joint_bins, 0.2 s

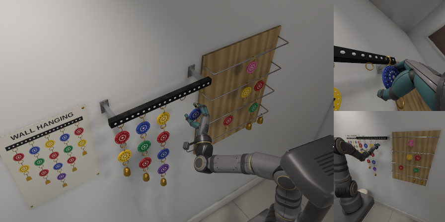R joints -27 0 -3 125 50 -78 13, 527 55 1272, 100 0 0, 0 -76 65, 39, tips 13 12 105, 18 65 105, 3 63 105. Torso joints 564. Base. Camera -203 653 2167, 60 -40 -69, -55 -84 1

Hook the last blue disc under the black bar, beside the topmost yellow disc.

126 133 131 123 131 125 125 114 128 128 128 128 128 128 128 128 128 128 128 128 128
